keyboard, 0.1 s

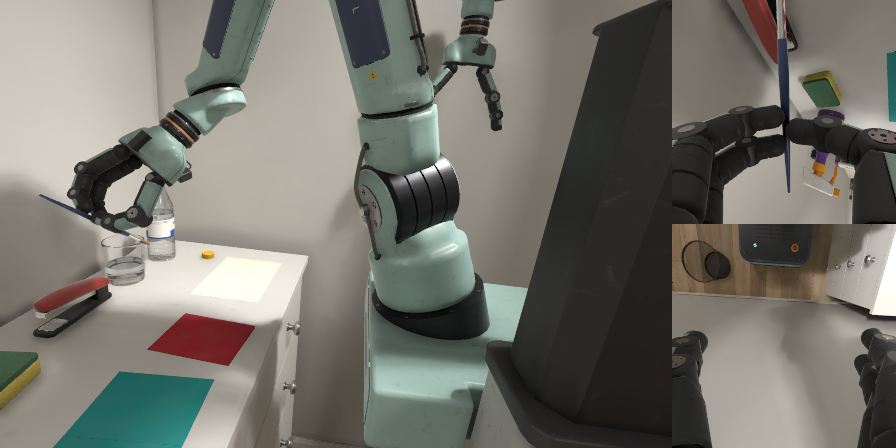R 288 -21 866, 0 100 0, -100 0 8, 152, tips 0 -92 177, 15 90 178, -15 90 178. L -362 184 518, -57 72 -39, 80 38 -46, 0, tips 0 14 158, 15 -9 160, -15 -9 159. Camera 1237, 3 29 96, 100 -9 0

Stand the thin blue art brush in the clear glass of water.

L> a11 r7 w19 k4 e2 j4
